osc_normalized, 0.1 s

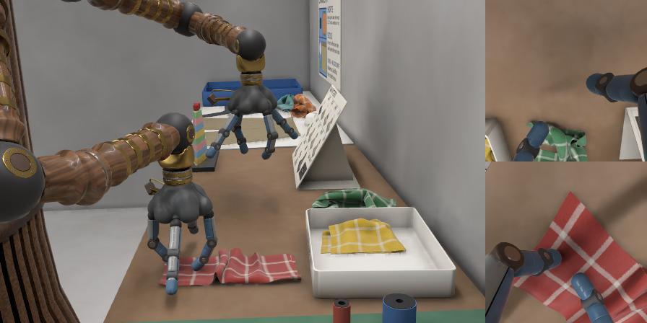R 395 -148 19, 0 0 -100, 100 -1 0, 25, tips 0 -21 179, 146 0 157, 0 23 179, -146 0 158. L 539 247 164, 1 -1 -100, -65 76 -1, 70, tips 0 45 179, 146 0 158, 0 -45 179, -146 0 157. Base. Camera 589 -1220 522, -5 97 -26, 100 5 -4

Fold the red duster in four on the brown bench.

[-0.037, 0.002, -0.002, 0.000, 0.000, 0.000, 0.72, 0.000, -0.008, 0.005, 0.000, 0.000, 0.000, 0.000, 0.000, 0.000, 0.000, 0.000, 0.000, 0.000, 0.000, 0.000, 0.000, 0.000, 0.000, 0.28, 0.000, 0.000, 0.000, 0.000, 0.000, 0.000, 0.000, 0.000, 0.000, 0.000, 0.000, 0.000, 0.000, 0.000, 0.000]
